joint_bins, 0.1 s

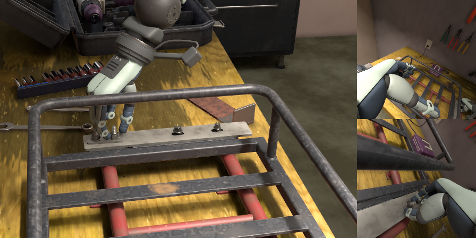R joints 122 -9 -21 73 -24 -10 11, 673 -198 986, 0 0 -100, 99 12 0, 9, tips 13 23 104, 13 53 105, 6 37 60, -8 33 52. L joints 158 49 66 103 57 -15 31, 516 159 1351, 33 -78 -53, -86 -48 17, 81, tips 13 10 103, 18 -89 104, 3 -89 105, -11 -90 102. Torso joints 757. Camera 1046 506 1470, -50 -71 -50, -83 56 2

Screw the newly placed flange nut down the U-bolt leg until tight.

128 128 128 128 128 128 128 27 128 129 128 128 128 128 128 127 130 128 128 129 128 128 128 128 128 128 128 255 128 128 128 128 128 128 128 128 128 128 128 128 128
